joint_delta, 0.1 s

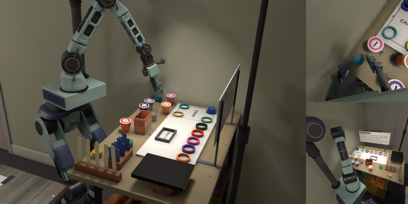R joints -55 25 9 123 -12 11 7, 252 444 73, 14 33 -93, 92 -40 0, 66. Torso joints 328. Base. Camera 1317 -922 775, -57 71 -41, 77 64 2

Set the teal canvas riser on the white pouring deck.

R490523486505494472505500 B500500500
